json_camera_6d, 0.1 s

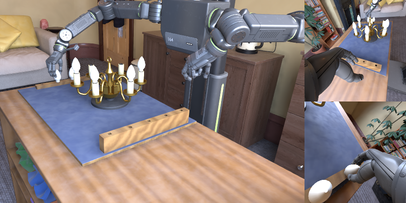R -488 -138 1395, -4 92 40, -39 35 -85, 26, tips 13 18 104, 20 57 105, 6 57 105, -8 34 53, -18 33 49. L 147 -85 889, 13 67 73, 99 -6 -12, 37, tips 12 -14 105, 20 -64 106, 5 -64 106, -9 -34 55, -18 -33 50. Base. Camera 521, 4 -92 -40
{"right": {"position": [-0.488, -0.138, 1.395], "rotation": [0.922, 0.189, -0.339, -0.386, 0.351, -0.853], "gripper": 0.026, "thumb": [0.013, 0.018, 0.104], "index": [0.020, 0.057, 0.105], "middle": [0.006, 0.057, 0.105], "ring": [-0.008, 0.034, 0.053], "little": [-0.018, 0.033, 0.049]}, "left": {"position": [0.147, -0.085, 0.889], "rotation": [0.043, -0.737, 0.674, 0.991, -0.055, -0.124], "gripper": 0.037, "thumb": [0.012, -0.014, 0.105], "index": [0.020, -0.064, 0.106], "middle": [0.005, -0.064, 0.106], "ring": [-0.009, -0.034, 0.055], "little": [-0.018, -0.033, 0.050]}, "base": [0.000, 0.000, 0.000]}

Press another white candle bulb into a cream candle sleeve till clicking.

{"right": {"position": [-0.487, -0.146, 1.391], "rotation": [0.922, 0.188, -0.339, -0.386, 0.351, -0.853], "gripper": 0.011, "thumb": [0.014, 0.032, 0.102], "index": [0.019, 0.052, 0.104], "middle": [0.005, 0.049, 0.102], "ring": [-0.008, 0.034, 0.051], "little": [-0.017, 0.033, 0.047]}, "left": {"position": [0.147, -0.084, 0.889], "rotation": [0.044, -0.738, 0.673, 0.991, -0.054, -0.123], "gripper": 0.037, "thumb": [0.012, -0.014, 0.105], "index": [0.020, -0.064, 0.106], "middle": [0.005, -0.064, 0.106], "ring": [-0.009, -0.033, 0.055], "little": [-0.018, -0.033, 0.050]}, "base": [0.000, 0.000, 0.000]}
